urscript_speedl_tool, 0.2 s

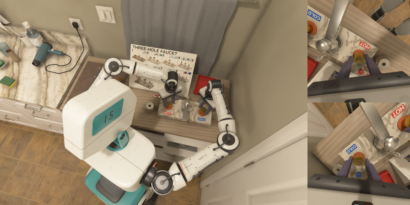R 301 1041 551, 0 100 0, -51 0 86, 48. L 86 1041 598, 0 100 0, -89 0 -45, 48. Base. Camera 1115, -1 86 50, 100 1 0

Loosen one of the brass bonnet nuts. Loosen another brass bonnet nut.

speedl(in_tool([-0.001, 0.001, 0.000, 0.00, -0.01, 2.06]), a=5) # right
rq_move(159) # right
speedl(in_tool([0.000, 0.000, 0.000, 0.00, 0.00, 2.07]), a=5) # left
rq_move(159) # left
set_base([0.000, 0.000, 0.00])
